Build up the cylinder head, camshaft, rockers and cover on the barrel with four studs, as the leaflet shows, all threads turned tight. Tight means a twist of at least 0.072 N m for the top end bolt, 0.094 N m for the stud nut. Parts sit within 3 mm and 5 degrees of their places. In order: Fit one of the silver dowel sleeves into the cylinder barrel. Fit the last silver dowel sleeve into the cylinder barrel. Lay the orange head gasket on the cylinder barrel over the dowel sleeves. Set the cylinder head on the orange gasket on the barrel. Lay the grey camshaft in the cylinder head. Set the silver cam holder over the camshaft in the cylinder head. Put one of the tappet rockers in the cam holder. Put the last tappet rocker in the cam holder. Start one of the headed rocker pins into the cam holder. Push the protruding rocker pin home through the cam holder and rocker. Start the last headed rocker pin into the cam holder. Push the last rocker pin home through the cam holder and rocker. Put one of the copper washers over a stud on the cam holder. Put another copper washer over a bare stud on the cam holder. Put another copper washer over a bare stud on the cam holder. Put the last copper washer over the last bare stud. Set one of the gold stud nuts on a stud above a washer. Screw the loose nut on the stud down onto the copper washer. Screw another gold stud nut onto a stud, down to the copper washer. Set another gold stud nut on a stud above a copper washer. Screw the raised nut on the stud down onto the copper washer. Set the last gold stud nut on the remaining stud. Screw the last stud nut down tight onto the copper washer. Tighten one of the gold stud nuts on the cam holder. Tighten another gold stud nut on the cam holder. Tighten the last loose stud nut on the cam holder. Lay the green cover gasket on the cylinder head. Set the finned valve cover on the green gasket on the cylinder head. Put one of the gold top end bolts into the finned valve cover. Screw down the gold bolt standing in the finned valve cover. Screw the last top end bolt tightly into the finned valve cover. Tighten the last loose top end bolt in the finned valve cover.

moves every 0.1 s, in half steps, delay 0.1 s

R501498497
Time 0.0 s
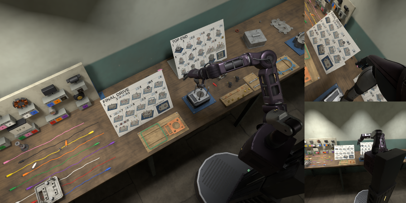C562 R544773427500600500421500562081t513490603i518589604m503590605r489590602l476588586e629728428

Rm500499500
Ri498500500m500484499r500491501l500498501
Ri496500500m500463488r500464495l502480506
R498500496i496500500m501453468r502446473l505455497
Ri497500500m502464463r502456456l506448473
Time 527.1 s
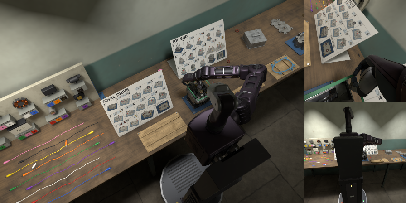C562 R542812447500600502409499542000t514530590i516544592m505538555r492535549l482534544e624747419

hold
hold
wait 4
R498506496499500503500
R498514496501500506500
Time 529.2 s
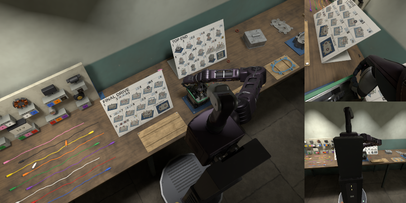C562 R542817447495600504409494542000t515530590i516544592m506538555r492535549l481534544e625749418

hold
hold
hold
R497502499499500498500
R498504501500502496500
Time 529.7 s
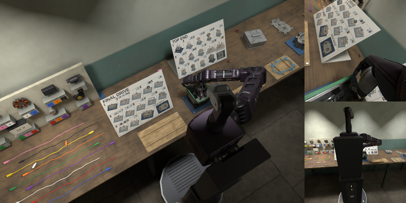C562 R542817447495600504409494542000t514530590i516544592m506538555r492535549l481534544e625749418

R498506501500502496500
R499504498
R499502498499500498500
hold
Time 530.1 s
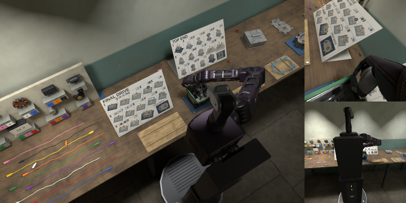C562 R542818447497600503410496543000t515530590i516544592m506538555r492535549l481534544e623750419

hold
hold
hold
hold
hold
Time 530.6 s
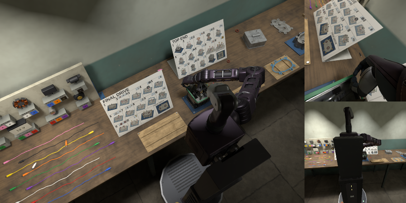C562 R542818447498600503410497543000t514530590i516544592m506538555r492535549l481534544e623750419

hold
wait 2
Rt501503499i500497498
R497500499t500501500i500499500l501500500
Rt500498500i500502500l499500500
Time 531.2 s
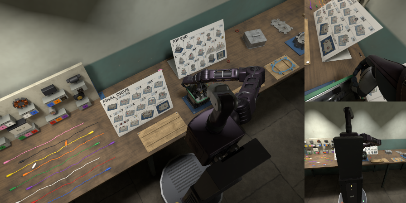C562 R542818447498600503410497543000t514530590i516544592m506537555r492535549l481534544e623750419

Rt500496500i500504500l499500500
R497498499
Ri500504500l501500500
Rt500502500i499504500m500499503r500499503l501499503
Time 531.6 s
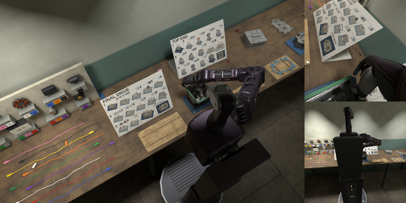C562 R542818447498600503410497543003t514527591i516547592m506538555r492535549l480534544e623750419

Rm500500505r500499505l501500504
Rm500499506r500500502l501500502
Rr500500504l501500503
R497496499m500500502
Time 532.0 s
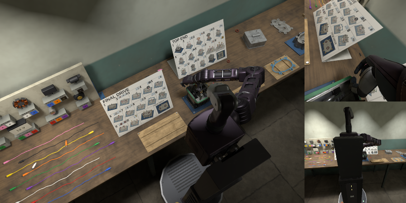C562 R542818447498600503410497543003t515528591i515551592m506537560r492534553l481533547e623750419

R497488499m500500501r500500502
R496476497r500500501
R497460499
R497440499
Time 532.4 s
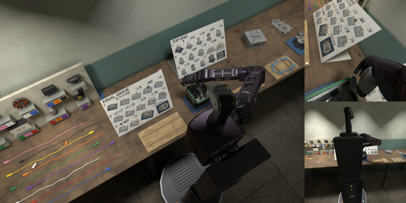C562 R541815447498600503410497543003t515528591i515551592m506536562r492534555l482533549e623749419

R499418498
R498416496m500500501
R498450496
hold
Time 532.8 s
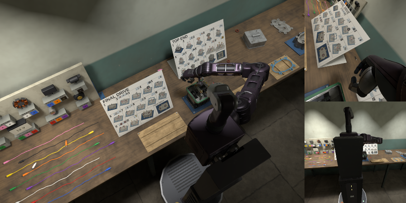C562 R541800447498600503410497543003t515528591i515551592m506536562r492534555l482533550e626742419

hold
hold
hold
hold
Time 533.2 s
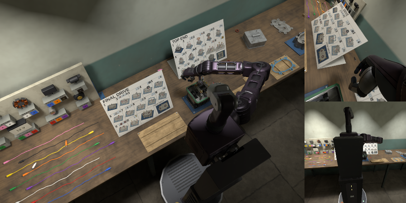C562 R541798447498600503410497543003t515528591i515551592m506536563r492534555l482533550e626742419

R499498498t500496505i499505506m499500505
Rt500484513i499518513m499505521
Rt500473513i501530512m498524537
Rt500466507i504528506m500543536
Rt498475501i504517500m501544523
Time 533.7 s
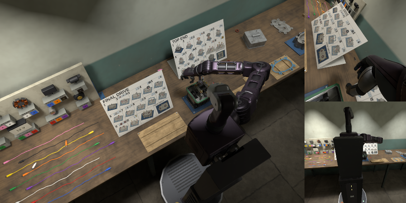C562 R541798447498600503410497543040t515509604i515575606m504547592r492534555l482533550e626741419

Ri504510499m501531506
Rm501517500
hold
hold
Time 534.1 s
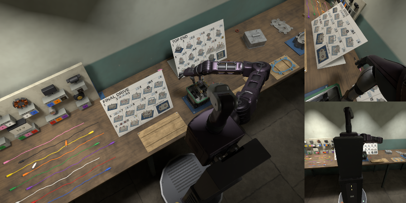C562 R541798447498600503410497543081t513490603i519589604m505588606r492534555l482533550e626741419

Rt500507501i500489501m500491499
Rt500511501i500485501m500488500
Rt500515501i500486501m500489500
Rt500512500i500488500m500488500
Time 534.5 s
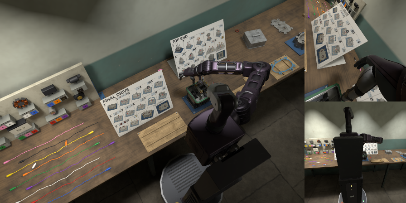C562 R541798447498600503410497543068t513498604i519577605m505580605r492534555l482533550e626741419

Rt500512500i500488500m500488500
Rt500513500i500489500m500488500
Rt500513500m500488500
Ri500495500m500495500
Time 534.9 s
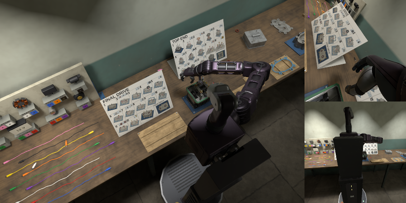C562 R541798447498600503410497543040t513513605i519563605m505566605r492534555l482533550e626741419

Rt500503500i500496500m500495500
Ri500498500m500498500
Rt501516496i500491498m500490497r500500499l500500499
Rt500504499i500497499m500497499r499500500l500500501
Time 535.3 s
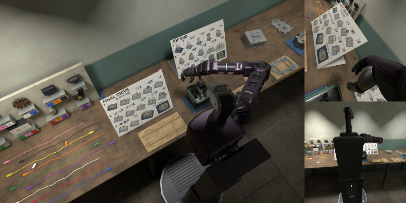C562 R541798447498600503410497543029t513519605i519559605m505560605r492534555l482533550e626741419

Rt500499500i500501500m500501500
Rr500500501
Rm500502501
hold
